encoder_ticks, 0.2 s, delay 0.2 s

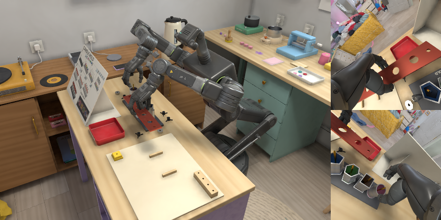R joints 152 33 -96 110 -88 84 -106, 522 -89 155, 0 0 -100, 100 6 0, 54, tips 14 12 124, 23 81 125, 7 81 125, -9 40 66, -22 39 60. L joints 145 43 -96 100 86 -81 58, 599 158 154, 0 0 -100, -100 1 0, 51, tips 15 -14 124, 24 -80 126, 7 -80 125, -10 -42 56, -22 -42 51. Torso joints 70. Base. Camera 1010 1127 878, -40 -72 -57, -88 48 0
3778,2425,953,3304,1044,2999,839,54,14,12,124,23,81,125,7,81,125,-9,40,66,-22,39,60,3699,2534,956,3190,3030,1121,2711,51,15,-14,124,24,-80,126,7,-80,125,-10,-42,56,-22,-42,51,70,0,0,2048

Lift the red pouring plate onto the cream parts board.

3778,2331,946,3270,1040,3005,927,54,15,12,124,23,81,125,7,81,125,-10,40,65,-22,39,60,3666,2698,932,3221,3006,1172,2577,36,16,-36,121,23,-69,124,6,-69,123,-10,-42,56,-22,-42,51,69,0,0,2048
